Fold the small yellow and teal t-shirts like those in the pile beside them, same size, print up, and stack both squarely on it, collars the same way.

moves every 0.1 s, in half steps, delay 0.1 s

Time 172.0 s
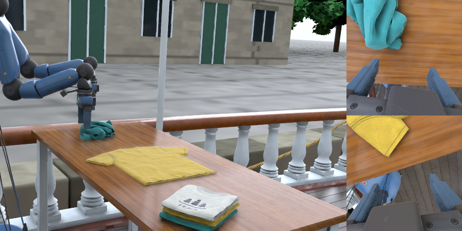C512 R406616702500600500541500409094e330580706 L393615804500600500541500409094e314568805

hold
B501496502
B503487505
B506474510
B510461515
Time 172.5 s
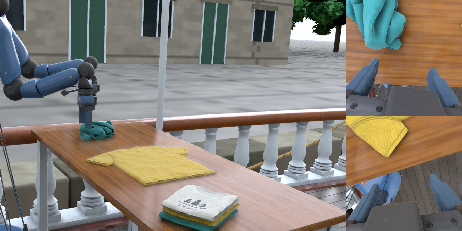C512 R408615701500600500542499409094e332580705 L394615803500600499542499409094e315568804

B512452519
B514446522
B514444523
B514445522
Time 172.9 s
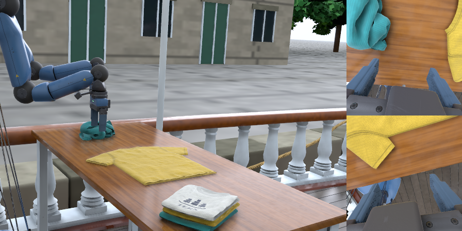C512 R426616691500600500547500412094e347580692 L406615792500600500548500412094e325568790

B512450520
B511458518
B508468514
B505480508
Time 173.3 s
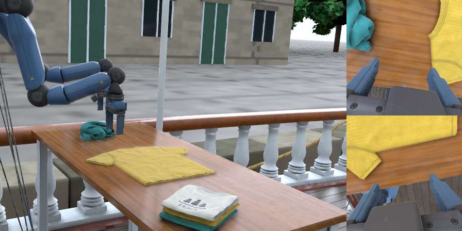C512 R443616684500600500552500415094e365580679 L417616783500600500553500415094e337568775

B502492503
B502495501
B505490500
B510480500
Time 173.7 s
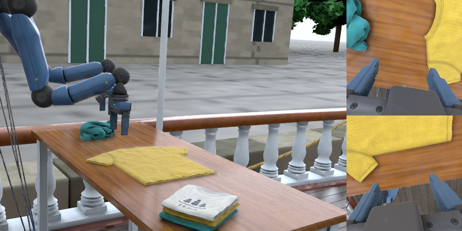C512 R446615683500600500553500415094e370580676 L419615782500600500554500416094e340568772

B514470500
B518461500
B522454500
B524450500
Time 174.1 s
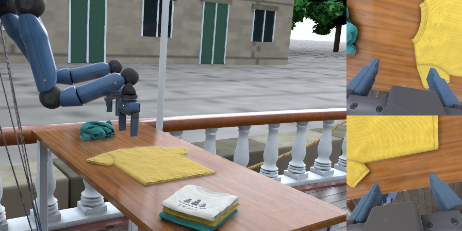C512 R459615674500600500553500415094e381580669 L432615774500600500554500416094e351568765

B526446500
B527444500
B528441500
B528440500
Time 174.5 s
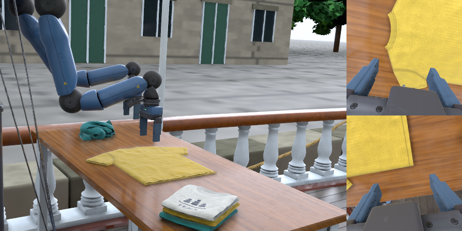C512 R482615660500600500553500415094e403580655 L455615759500600500554500416094e374568751

B529439500
B529441500
B528443500
B526447500
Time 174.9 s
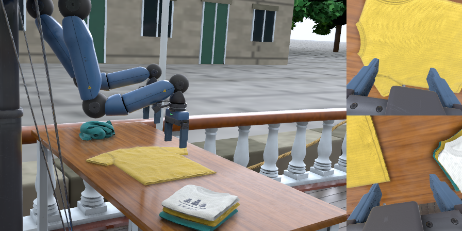C512 R508616644500600500553500415094e428580639 L481616743500600500554500416094e399568735

B523452501
B520457501
B516464500
B513472499
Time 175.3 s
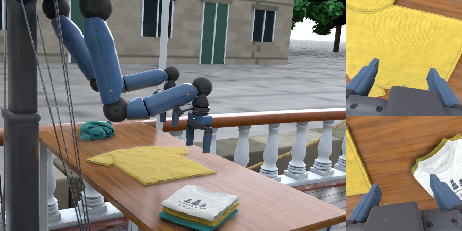C512 R527616632500600500553500415094e449580626 L500616731500600500554500416094e419568722

B510480500
B506488500
hold
hold
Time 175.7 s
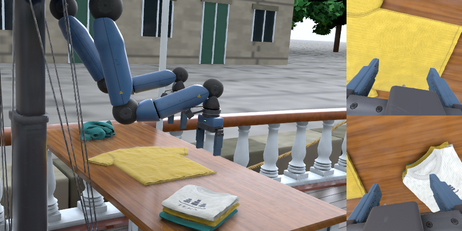C512 R535616627500600500553500415094e458580621 L508616726500600500554500416094e428568716

hold
hold
hold
hold
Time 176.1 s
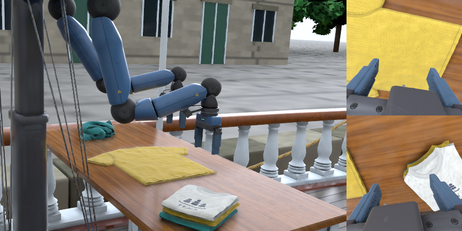C512 R533615628500600500553500415094e458580621 L506615727500600500554500416094e428568716

hold
hold
hold
R494492504502516498500 L501494512500514500497
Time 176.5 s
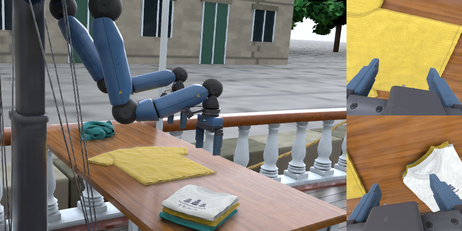C512 R534616627500600500553500415094e458580621 L507616726500600500554500416094e428568716

R494490506502530496500 L506490523500528500495
R493490507502534494500 L508490527500532500500
R493488507504536494500 L508492527500532500500
R494488506504536496500 L508490527500532500500
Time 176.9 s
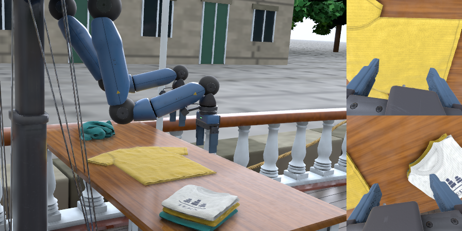C512 R533614629503600502534500406094e456581621 L508614731500600500536500407089e430567718

R494488506504536496500 L508488527500532500494
R493488507504536494500 L506490529500532500500
R493488507502534494500 L506490527500532500500
R492488505502534496500 L508490527500534500500
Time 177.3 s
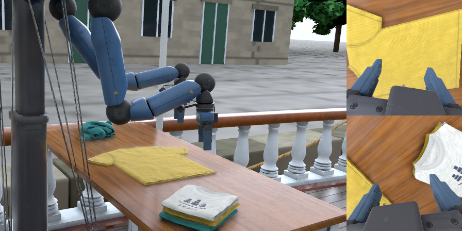C512 R531611630508600503507503400094e453581620 L510612737500600500512500401083e432565721

R492490505504534496500 L508490527500532500495
R494490506504536494500 L508490527500532500500
R494488506504536494500 L508490527500532500497
R494488506504534496500 L508490527502532498500
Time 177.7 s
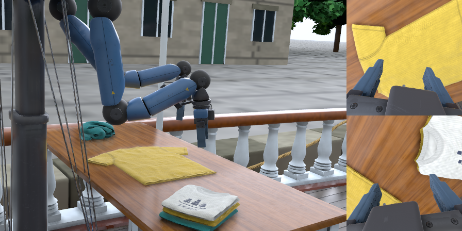C512 R530609631513599503480506402094e450582620 L512610743500600499486499401075e435563724

R494488506502534496500 L508490527502532498500
R494488506502536494500 L508490527500532500500
R494488506504536494500 L508490527500532500495
R492488505504534494500 L508490527500532500500
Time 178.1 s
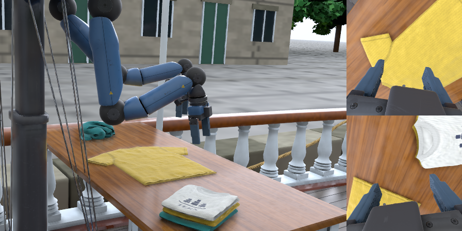C512 R528606632517599502454510412094e447582620 L514608749500600500462500407070e437560726

R492490505504534496500 L508490525500532500497
R494488506504536496500 L508488527500532500500
R494488506502536494500 L508490527500532500500
R494488506502534494500 L508490527500532500500
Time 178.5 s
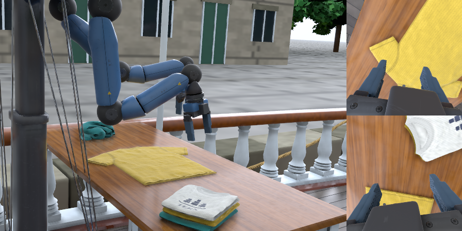C512 R527603634521598500433514427094e445582620 L515605755500600500440500420067e440557730

R492488505504534496500 L506490527500532500495
R492488505504534496500 L508488527500532500500
R494490504504536494500 L508490527500532500497
R494490504504536494500 L508490527500532498500
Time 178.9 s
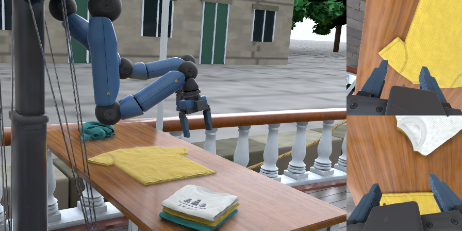C512 R525601635524597496416519448094e443582620 L517603761500600499422499437059e443554733

R492488505502534496500 L508490525500532498497
R492486505502534496500 L508490527502532500500
R494488504504532494500 L506490525502530500500
R496494502502520496500 L503494514500518500500
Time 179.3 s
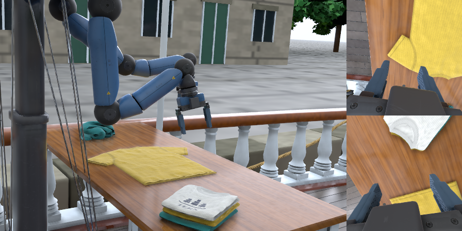C512 R524598636526596492407523473094e443582620 L519601767500600500409500458056e445550736

L502498504500506500500
hold
hold
hold
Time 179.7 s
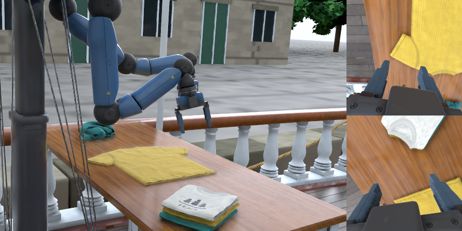C512 R523598636526596491405524478094e442582620 L519601768500600500407500463056e446548737

hold
R513502535502494504492 L498500506500506500497
R526506570501490508483 L497500510500512500495
R525506564501490508500 L499502512500512500500
R512504531 L501502512500512500500
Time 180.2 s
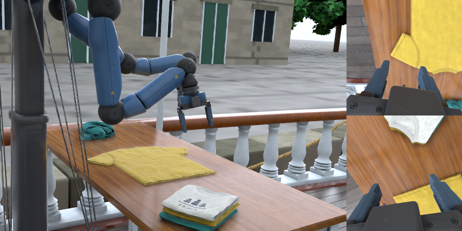C512 R526599643524597493406521475094e448582623 L519601769500600500406500467054e446548738

L500500506500508500500
L498498500
hold
hold
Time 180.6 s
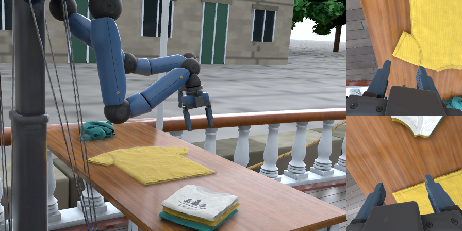C512 R528599648522597494406520473077e450581624 L519601771500600500404500473051e446548739

hold
hold
hold
hold
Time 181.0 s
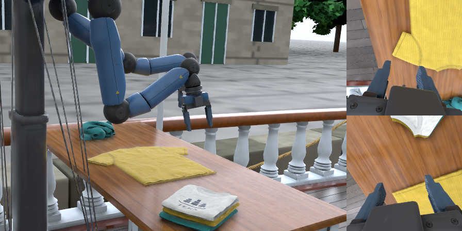C512 R528599647522597494406520473077e450581624 L519601770500600500404500473051e446548738

R498500500 L498500498
R498508500e500510500 L498508498e500510500
R500522500e500524500 L500520500e500522500
R500534500e500536500 L500532500e500534500
